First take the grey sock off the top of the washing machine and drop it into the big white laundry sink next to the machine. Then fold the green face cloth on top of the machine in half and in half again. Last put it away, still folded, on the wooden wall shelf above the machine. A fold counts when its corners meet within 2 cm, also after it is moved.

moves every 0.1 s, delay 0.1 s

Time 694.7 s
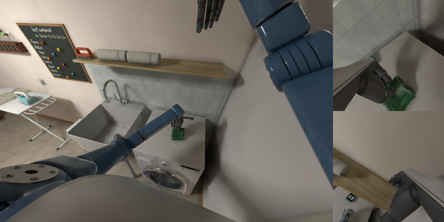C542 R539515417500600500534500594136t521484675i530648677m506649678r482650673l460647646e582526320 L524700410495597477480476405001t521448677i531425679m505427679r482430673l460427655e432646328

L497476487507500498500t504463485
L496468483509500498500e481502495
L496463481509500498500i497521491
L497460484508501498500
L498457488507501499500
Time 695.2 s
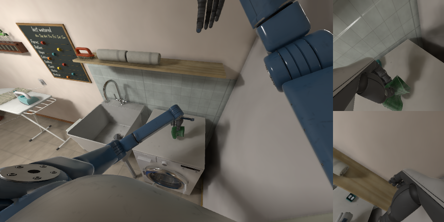C542 R539514417500600500534500594136t521484675i530648677m506649678r482650673l460647646e582526320 L522686404498600491480490403001t521448677i530425679m505427679r482430673l460427655e424647325

L500452492506501499500
L501448495505501499500
L500446496505502499500e500487515
L500446496505502499500e501485517
L500446496505502499500e503485517
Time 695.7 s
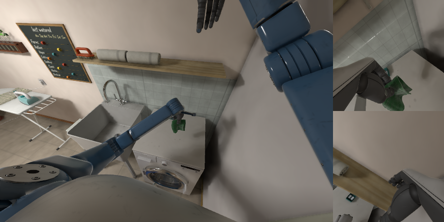C542 R539515418500600500534500594136t521485675i530648677m506649678r482650673l460647646e582526320 L521661402501600503478503403001t521447677i529424679m505426680r482430673l460427655e420644328

L501446496504501499500e507485517
L501445497505501499500e508484518
L501446497505501499500e508484518
L500449497505502499500e508484517
L500454497504501500500e508484516
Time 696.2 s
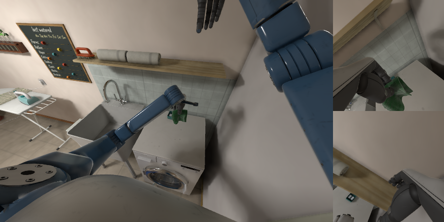C542 R539515418500600500534500594136t521484675i530648677m506649678r482650673l460647646e582526320 L521634402504599512476513404000t521447677i529424679m505426680r482430673l460427655e421637336

L501465497503501500500
L501477497502501500500
L501489498
hold
hold
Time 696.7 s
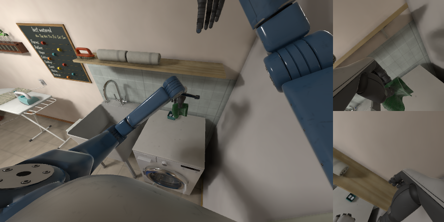C542 R539515417500600500534500594136t521484675i530648677m506649678r482650673l460647646e582526320 L521622401504599516475517405000t521447677i529424679m505426680r482430673l460427655e423632341

L501499498
hold
hold
L501499498
hold
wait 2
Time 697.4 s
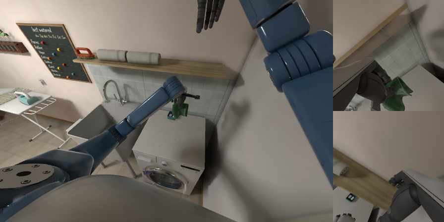C542 R539515417500600500534500594136t521484675i530648677m506649678r482650673l460647646e582526320 L521622401504599516475517405000t521447677i529424679m505426680r482430673l460427655e424632341

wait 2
L501498498
R501496497 L501496498
R501492497e497493500 L501492498e501493501
R501487497e497488501 L501487498e500488500
R501483497e498484501 L501482498e500483500
R501480497e497480501 L501479498e501481500
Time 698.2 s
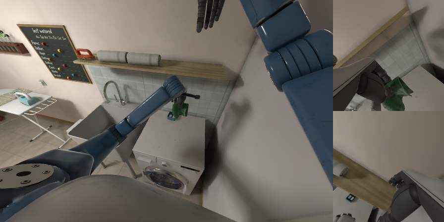C542 R539514417500600500534500594136t521484675i530648677m506649678r482650673l460647646e582527320 L522622401504599516475517405000t521447677i529424679m505426680r482430673l460427655e424633341

R501475498e496476500 L501475498e502478501
R501471498e494473500 L501471498e503475502
R501471497e495473500 L500471498e502475502
R500475497e497476500 L500474499e501476501
R501476497e497477500 L501476499e501477501
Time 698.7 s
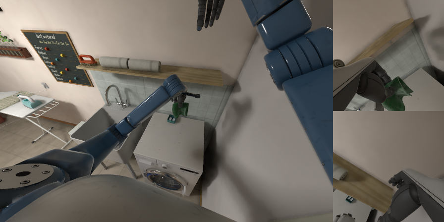C542 R539513417500600500534500594136t521484675i530648677m506649678r482650673l460647646e581525320 L522620401504599516475517405000t521447677i529424679m505426680r482430673l460427655e424631341

R501477498e497477500 L501476498e501477501
R501478498e497478500 L501477498e501478500
R501478497e497478501 L501477498e501479500
R501478497e497479501 L501478498e501479500
R501476497e497477500 L501477498e501478500
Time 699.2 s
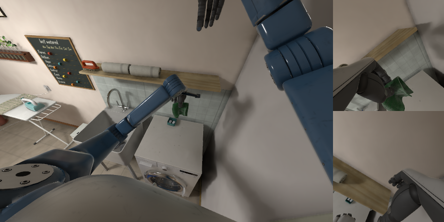C542 R539513417500600500534500594136t521484675i530648677m506649678r482650673l460647646e581524320 L522620401504599516475517405000t521447677i529424679m505426680r482430673l460427655e424631341

R501476497e497476500 L500476498e501477500
R501476497e497477500 L500476498e501477500
R501477497e497478501 L501476498e501477501
R501478498e497478501 L501477498e501478500
R501477498e497477501 L501476498e501477500
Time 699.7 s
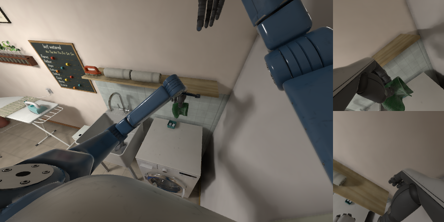C542 R539513417500600500534500594136t521484675i530648677m506649678r482650673l460647646e581526320 L522620401504599516475517405000t521447677i529424679m505426680r482430673l460427655e424632341

R501475497e496476500 L501475498e501476501
R501476497e497477500 L501476498e501477501
R501477497e497478500 L501477498e501478500
R501477497e497477500 L501477498e501478500
R501477497e497477500 L501476498e501478500
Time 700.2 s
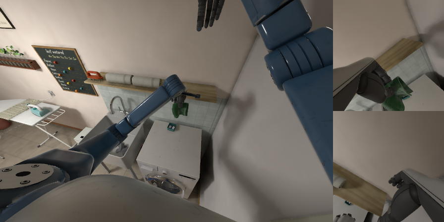C542 R539513417500600500534500594136t521484675i530648677m506649678r482650673l460647646e581526320 L522620401504599516475517405000t521447677i529424679m505426680r482430673l460427655e424633341

R501477497e497478501 L501477498e501478500
R501475497e496476501 L501475498e501477501
R501475497e496476500 L501476498e501477501
R501478497e497478500 L501477498e501478501
R501480497e497480501 L501479498e501479500
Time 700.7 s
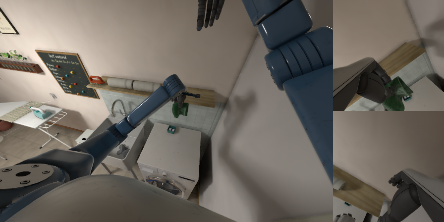C542 R539513417500600500534500594136t521484675i530648677m506649678r482650673l460647646e581525319 L522620401504599516475517405000t521447677i529424679m505426680r482430673l460427655e424632341

R501482497e498482501 L501481498e500480499
R501485497e499485501 L501485498e499483498
R502490497e498490501 L501490498e499489499
R502495498e496495501
Re496498500
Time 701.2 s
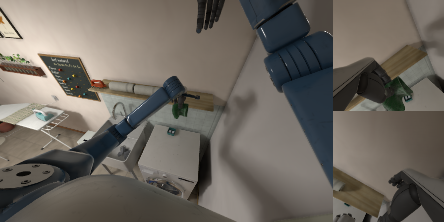C542 R539515417500600500534500594136t521484675i530648677m506649678r482650673l460647646e582526320 L522622401504599516475517405000t521447677i529424679m505426680r482430673l460427655e423632340

hold
hold
hold
hold
R501498496
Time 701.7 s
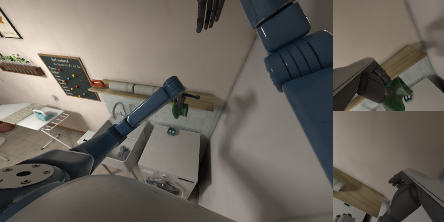C542 R539515417500600500534500594136t521484675i530648677m506649678r482650673l460647646e582526320 L522622401504599516475517405000t521447677i529424679m505426680r482430673l460427655e423632340

hold
L501498500
L504499510
L507500522
L510500532
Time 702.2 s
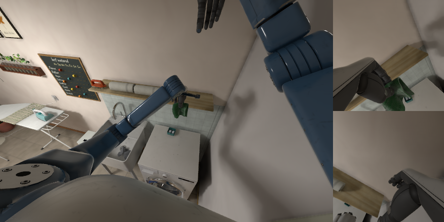C542 R539515417500600500534500594136t521484675i530648677m506649678r482650673l460647646e582526320 L522622403504599516475517405000t521447677i529424679m505426680r482430673l460427655e424632341

L512500537501499499500
L512500538
L511500537
L510501534
L509501530e511489509
